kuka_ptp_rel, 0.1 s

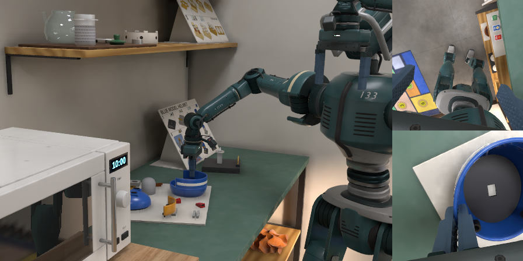R joints 70 108 -101 97 -87 60 -141, 224 -606 71, 0 0 -100, 78 62 0, 4. L joints 153 30 -111 97 -36 99 -119, 333 118 508, 0 0 -100, 0 -100 0, 110. Torso joints 492. Base. Camera 1262 796 619, -59 -78 -21, -80 60 2

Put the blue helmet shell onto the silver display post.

R: PTP_REL {A1 -0.33, A2 1.21, A3 0.45, A4 0.06, A5 0.58, A6 0.24, A7 3.82}
R: GRIP(0.0)
